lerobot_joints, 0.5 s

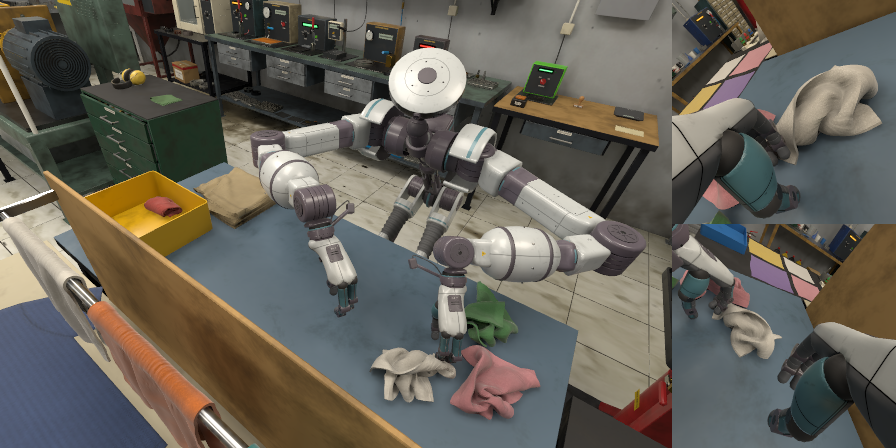R joints 129 21 -83 86 89 -61 4, 815 142 135, 1 1 -100, 48 88 1, 40, tips 22 28 153, 30 88 155, 6 88 154. L joints 116 71 -81 124 48 -92 91, 693 390 26, 2 2 -100, -76 -65 -3, 40, tips 22 -28 153, 30 -88 154, 6 -88 154. Torso joints 265. Base. Camera 1312 462 825, -65 -45 -61, -60 80 5
{"right_j1.pos": 128.7, "right_j2.pos": 21.5, "right_j3.pos": -82.5, "right_j4.pos": 86.2, "right_j5.pos": 88.8, "right_j6.pos": -60.5, "right_j7.pos": 3.8, "right_grip.pos": 34, "right_thumb_x.pos": 21.5, "right_thumb_y.pos": 28.0, "right_thumb_z.pos": 153.4, "right_index_x.pos": 29.7, "right_index_y.pos": 88.1, "right_index_z.pos": 154.9, "right_middle_x.pos": 6.1, "right_middle_y.pos": 88.5, "right_middle_z.pos": 154.2, "left_j1.pos": 115.5, "left_j2.pos": 71.2, "left_j3.pos": -80.7, "left_j4.pos": 123.5, "left_j5.pos": 47.7, "left_j6.pos": -92.2, "left_j7.pos": 91.1, "left_grip.pos": 33, "left_thumb_x.pos": 21.6, "left_thumb_y.pos": -28.0, "left_thumb_z.pos": 153.2, "left_index_x.pos": 29.7, "left_index_y.pos": -87.8, "left_index_z.pos": 154.4, "left_middle_x.pos": 5.6, "left_middle_y.pos": -88.1, "left_middle_z.pos": 154.2, "t1.pos": 265.2, "forward.pos": 0.0, "left.pos": 0.0, "turn_left.pos": 0.0}

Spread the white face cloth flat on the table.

{"right_j1.pos": 128.7, "right_j2.pos": 21.4, "right_j3.pos": -82.6, "right_j4.pos": 86.1, "right_j5.pos": 88.8, "right_j6.pos": -60.5, "right_j7.pos": 3.8, "right_grip.pos": 34, "right_thumb_x.pos": 21.7, "right_thumb_y.pos": 27.9, "right_thumb_z.pos": 153.5, "right_index_x.pos": 29.7, "right_index_y.pos": 88.7, "right_index_z.pos": 154.4, "right_middle_x.pos": 6.1, "right_middle_y.pos": 88.4, "right_middle_z.pos": 154.2, "left_j1.pos": 114.6, "left_j2.pos": 72.0, "left_j3.pos": -80.8, "left_j4.pos": 124.6, "left_j5.pos": 47.1, "left_j6.pos": -91.8, "left_j7.pos": 91.7, "left_grip.pos": 34, "left_thumb_x.pos": 21.8, "left_thumb_y.pos": -27.6, "left_thumb_z.pos": 153.3, "left_index_x.pos": 29.7, "left_index_y.pos": -87.2, "left_index_z.pos": 153.9, "left_middle_x.pos": 5.6, "left_middle_y.pos": -88.1, "left_middle_z.pos": 153.8, "t1.pos": 265.1, "forward.pos": 0.0, "left.pos": -0.1, "turn_left.pos": 0.0}
